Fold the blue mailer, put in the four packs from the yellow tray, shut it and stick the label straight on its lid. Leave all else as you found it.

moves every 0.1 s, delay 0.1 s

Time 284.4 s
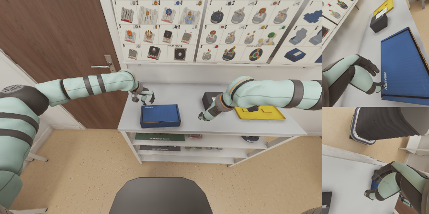C549 R553596327515568572436562454030t513518605i517560605m503560606e620532275 L481610354494600495419493442027t513480604i518441605m504440605e404553303 E500545

R525501500507487491500 L491496498501508498500
R524501500507486491500 L491496498500508498500
R523501500507486491500 L491496499500509499500
R523502501507487491500 L491496499500509500500
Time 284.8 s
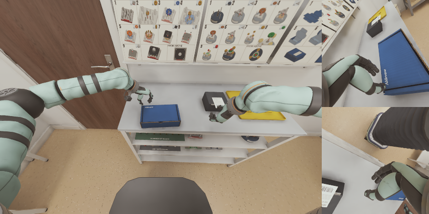C549 R564597328506558581456575450030t513518605i517560605m503560606e625532265 L477608354496600497412495453030t513482604i517439605m504439605e401554301 E500545

R524502501507487491500 L491496498500508500500
R524502500508486491500 L491496498500508499500
R522504501509487491500 L491496498501509499500
R521507502510488492500 L491496498501509499500
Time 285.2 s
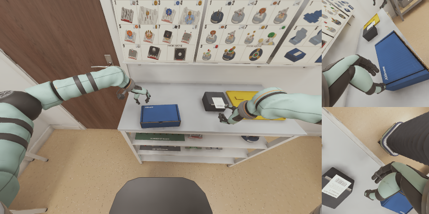C549 R575598329495548588478585452030t513518605i517560605m503560606e628531256 L473607353497600498406496466030t513482604i517439605m504439605e399555300 E500545

R519510504511490492500 L491496499500508499500
R517513505513492493500 L491496499500508499500
R513517506515494494500 L491496499501509499500
R509521507517495495500 L491496499501509499500
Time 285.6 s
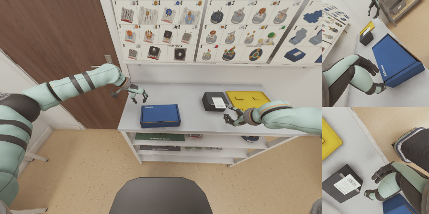C549 R583604331487532594495594467030t513518605i517560605m503560606e630532250 L469606353498600499402498479030t513482604i517439605m504439605e397557299 E500545

R505523508518497497500 L491496498500508499500
R501524507517499499500 L492496498500508499500
R499521506515500500500 L493496499500507499500
R499515505512501500500 L495497499501505499500
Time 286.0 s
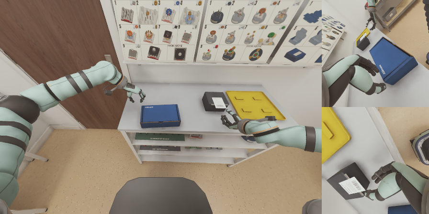C549 R585614335483509598500600491030t513518605i517560605m503560606e631541252 L466605353500600500400500492030t513482604i517439605m504439605e396558298 E500545

R499507502507501500500 L497498498501503499500
L498498498
R499499499
hold
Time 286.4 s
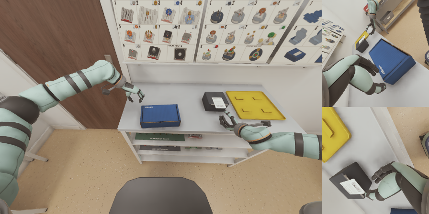C549 R585617337484500599500600500030t513518605i517560605m503560606e631548253 L465604353501600500400501495030t513482604i517439605m504439605e396558298 E500545

hold
hold
R500498507500499500500
R500498515e497500511
R501497520500499500500
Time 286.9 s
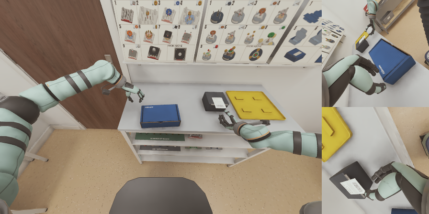C549 R585617339483500599500600500030t513518605i517560605m503560606e630549254 L465604353501600500400501495030t513482604i517439605m504439605e396558298 E500545

R501497522
R500498518
R499498513
R500498509
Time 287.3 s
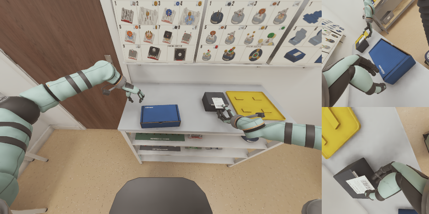C549 R585617348482500598500600500030t513518605i517560605m503560606e629550260 L465605353501600500400501495030t513482604i517439605m504439605e396558297 E500545

R500498506
hold
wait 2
Rt500506500i500496500m500494500
hold
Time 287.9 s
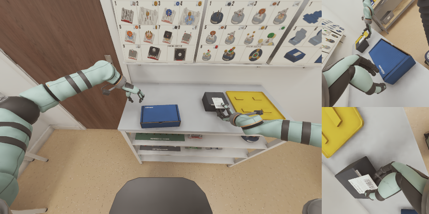C549 R586617351482500598500600500030t513518605i517560605m503560606e628550262 L465605353501600500400501495030t513482604i517439605m504439605e396558298 E500545

Rt500506500i500495500m500494500
Rt500506499i500495500m500494499
Rt500506500i500495500m500494500
Ri500495500m500495500
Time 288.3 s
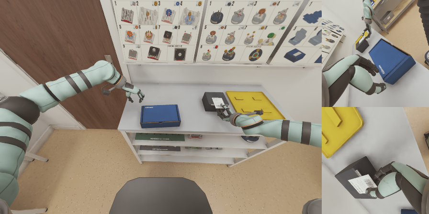C549 R586617351482500598500600500017t513525605i517555605m503553605e628550262 L465605353501600500400501495030t513482604i517439605m504439605e396558298 E500545

Rt500504500i500495500m500495500
Rt500505500i500495500m500494500
Rt500505500i500495500m500494500
Rt499505500i500495500m500495500
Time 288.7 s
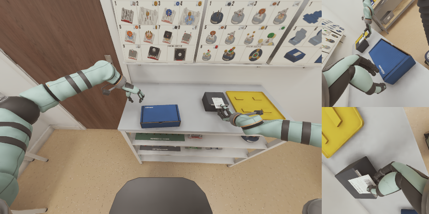C549 R586617351483500598500600500005t513530605i517549605m503546605e628550262 L465605353501600500400501495030t513482604i517439605m504439605e396558298 E500545

Rt499505500i500495500
Rt500505498i500498499m500498499
Rt501512495i500494497m501495497
Rt502519491i499490494m501493495
